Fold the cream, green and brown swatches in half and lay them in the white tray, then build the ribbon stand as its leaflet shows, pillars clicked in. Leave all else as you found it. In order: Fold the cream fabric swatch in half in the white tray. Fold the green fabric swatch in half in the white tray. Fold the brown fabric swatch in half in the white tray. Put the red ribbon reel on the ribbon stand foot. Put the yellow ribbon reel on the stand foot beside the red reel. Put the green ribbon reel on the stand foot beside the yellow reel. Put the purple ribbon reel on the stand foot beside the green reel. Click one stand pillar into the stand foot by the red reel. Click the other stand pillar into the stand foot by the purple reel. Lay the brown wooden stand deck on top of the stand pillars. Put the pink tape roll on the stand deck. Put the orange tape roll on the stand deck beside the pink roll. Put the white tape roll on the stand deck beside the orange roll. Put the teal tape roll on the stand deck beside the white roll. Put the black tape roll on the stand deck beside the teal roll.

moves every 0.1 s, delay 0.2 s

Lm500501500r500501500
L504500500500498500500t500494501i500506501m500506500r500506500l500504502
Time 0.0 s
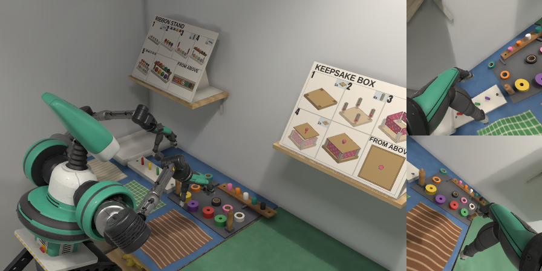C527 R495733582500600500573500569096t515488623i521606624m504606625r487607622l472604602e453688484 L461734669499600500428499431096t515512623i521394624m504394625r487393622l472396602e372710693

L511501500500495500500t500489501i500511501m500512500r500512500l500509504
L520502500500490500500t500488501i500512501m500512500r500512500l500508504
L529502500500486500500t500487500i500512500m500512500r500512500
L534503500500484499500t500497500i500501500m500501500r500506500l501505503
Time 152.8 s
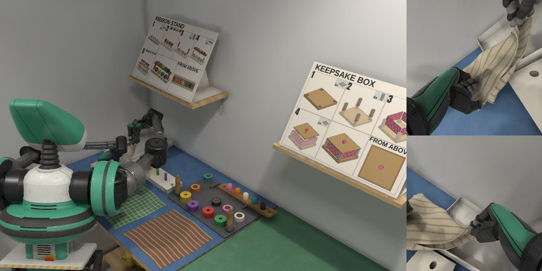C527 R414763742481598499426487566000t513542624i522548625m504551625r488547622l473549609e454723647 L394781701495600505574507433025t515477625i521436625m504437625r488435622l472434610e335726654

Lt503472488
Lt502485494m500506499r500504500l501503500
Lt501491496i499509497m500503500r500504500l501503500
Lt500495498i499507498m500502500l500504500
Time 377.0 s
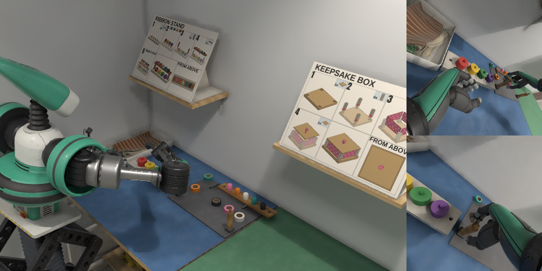C527 R476763657499600501570500571031t515523625i523569626m506569626r490540566l479539559e479694557 L409762685571524433439473425022t515472624i521434626m504434625r487434622l473432609e307755633

Rt500505500i500494500m500494500
Rt500505500i500494500m500494500
Rt500505500i500494500m500494500
Rt500502500i500494500m500494500
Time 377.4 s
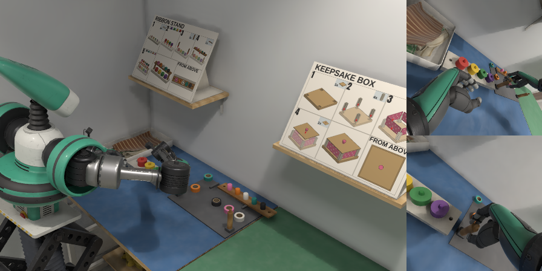C527 R476763657499600501570500571018t515529625i523563626m506562626r490540566l479539559e479694557 L409762685571524433439473425022t515472624i521434626m504434625r487434622l473432609e307755633

Rt501508498i500496499m500497498r500500499
Rt502521492i499492496m500492495r500500497l500500498
Rt504533486i497487494m499487492l501500497
Rt504533485i497484493m499485492r500500497
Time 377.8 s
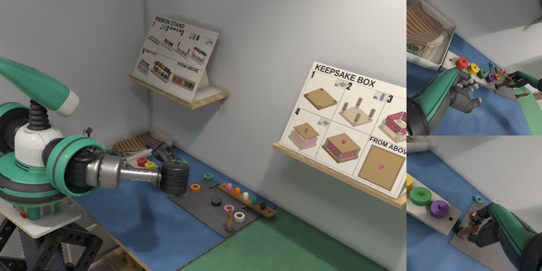C527 R476763657499600501570500571015t515530625i524560626m506560625r490540565l479539559e479694557 L409762685571524433439473425022t515472624i521434626m504434625r487434622l473432609e307755633

Ri497482493m499484492r500500497l501501497
Rt503531487r500500497
Rr500500497l500500498
Rr500500497l500500498
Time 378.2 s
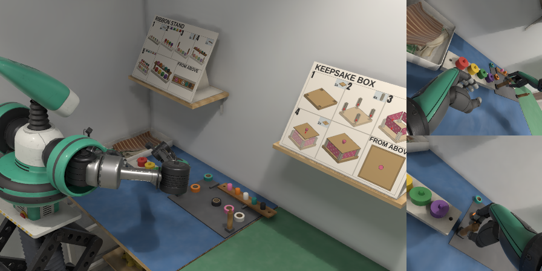C527 R476763657500600501570500571013t516533624i525561625m506560625r490540561l479540555e479694557 L409762685571524433439473425022t515472624i521434626m504434625r487434622l473432609e307755633

hold
Rt503531486r500501497l500501498
hold
hold
Rr500501499l500501499
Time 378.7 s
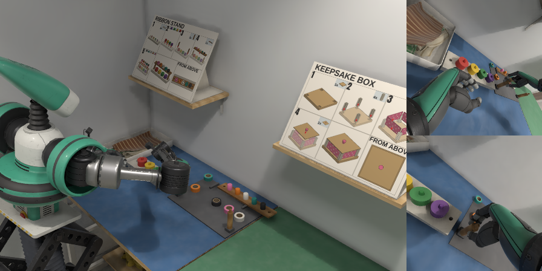C527 R476763657500600501570500571012t515532624i525560625m506560625r490541557l478541552e479694557 L409762685571524433439473425022t515472624i521434626m504434625r487434622l473432609e307755633

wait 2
R499497500r499501499
R499494500
R500489500
R500487499
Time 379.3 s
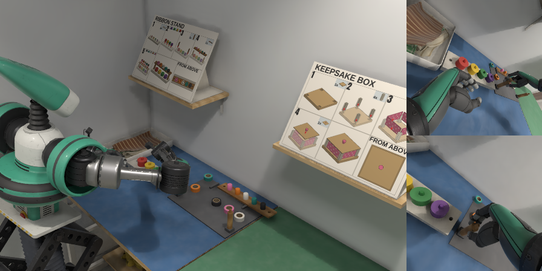C527 R476762657500600501570500571012t515532624i525560625m506560625r490542556l478542551e479694557 L409762685571524433439473425022t515472624i521434626m504434625r487434622l473432609e307755633

R500487499
R500490500
hold
hold
